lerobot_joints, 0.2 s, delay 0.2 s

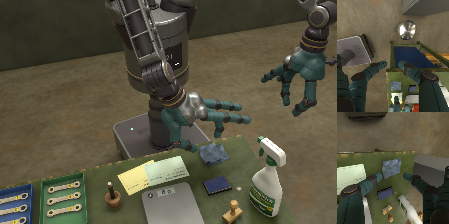R joints 0 49 -15 90 27 41 -109, 768 -159 93, 8 43 -90, 18 88 44, 72, tips 0 -51 232, 37 164 206, 0 50 235, -37 164 206. L joints -16 55 -34 77 20 54 152, 808 203 141, 0 -14 -99, 98 -19 3, 38, tips 0 34 232, 37 -164 207, 0 -32 234, -37 -164 207. Torso joints 223. Camera 1539 -636 966, -71 31 -63, 44 89 -5
{"right_j1.pos": -0.4, "right_j2.pos": 49.5, "right_j3.pos": -15.2, "right_j4.pos": 89.5, "right_j5.pos": 27.3, "right_j6.pos": 41.2, "right_j7.pos": -109.4, "right_grip.pos": 36, "right_thumb_x.pos": 0.0, "right_thumb_y.pos": -51.0, "right_thumb_z.pos": 232.0, "right_index_x.pos": 36.8, "right_index_y.pos": 164.3, "right_index_z.pos": 206.3, "right_middle_x.pos": 0.0, "right_middle_y.pos": 49.7, "right_middle_z.pos": 234.9, "right_ring_x.pos": -36.8, "right_ring_y.pos": 164.0, "right_ring_z.pos": 206.5, "left_j1.pos": -16.5, "left_j2.pos": 55.0, "left_j3.pos": -34.4, "left_j4.pos": 76.9, "left_j5.pos": 19.8, "left_j6.pos": 53.8, "left_j7.pos": 152.3, "left_grip.pos": 19, "left_thumb_x.pos": 0.0, "left_thumb_y.pos": 34.5, "left_thumb_z.pos": 231.9, "left_index_x.pos": 36.8, "left_index_y.pos": -163.9, "left_index_z.pos": 206.7, "left_middle_x.pos": 0.0, "left_middle_y.pos": -31.7, "left_middle_z.pos": 234.5, "left_ring_x.pos": -36.8, "left_ring_y.pos": -164.2, "left_ring_z.pos": 206.6, "t1.pos": 223.0}

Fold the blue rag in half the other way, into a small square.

{"right_j1.pos": -19.1, "right_j2.pos": 53.8, "right_j3.pos": -29.8, "right_j4.pos": 86.1, "right_j5.pos": 18.1, "right_j6.pos": 44.2, "right_j7.pos": -91.4, "right_grip.pos": 54, "right_thumb_x.pos": 0.0, "right_thumb_y.pos": -70.7, "right_thumb_z.pos": 232.0, "right_index_x.pos": 36.9, "right_index_y.pos": 164.5, "right_index_z.pos": 206.1, "right_middle_x.pos": 0.0, "right_middle_y.pos": 67.5, "right_middle_z.pos": 234.8, "right_ring_x.pos": -36.9, "right_ring_y.pos": 164.2, "right_ring_z.pos": 206.3, "left_j1.pos": -16.5, "left_j2.pos": 55.0, "left_j3.pos": -34.4, "left_j4.pos": 77.0, "left_j5.pos": 19.8, "left_j6.pos": 53.6, "left_j7.pos": 152.3, "left_grip.pos": 19, "left_thumb_x.pos": 0.0, "left_thumb_y.pos": 34.9, "left_thumb_z.pos": 231.9, "left_index_x.pos": 36.9, "left_index_y.pos": -163.7, "left_index_z.pos": 206.9, "left_middle_x.pos": 0.0, "left_middle_y.pos": -30.9, "left_middle_z.pos": 234.6, "left_ring_x.pos": -36.9, "left_ring_y.pos": -164.1, "left_ring_z.pos": 207.4, "t1.pos": 223.2}
